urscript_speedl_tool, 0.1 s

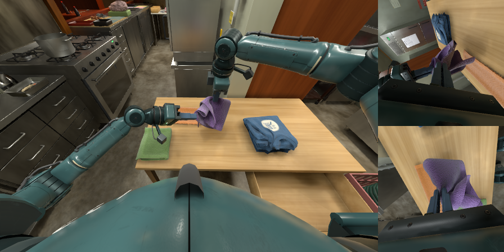R 111 319 438, 1 98 19, -6 19 -98, 7. L 15 347 352, 90 32 30, -42 80 43, 3. Base. Head 0 49. Camera 1349, 0 75 66, 100 0 0

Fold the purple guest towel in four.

speedl(in_tool([0.003, -0.008, 0.031, 0.00, 0.00, 0.00]), a=5) # right
rq_move(246) # right
speedl(in_tool([-0.008, 0.008, 0.001, -0.09, 0.02, -0.53]), a=5) # left
rq_move(255) # left
set_base([0.000, 0.000, 0.00])
set_head([0.00, 0.00])
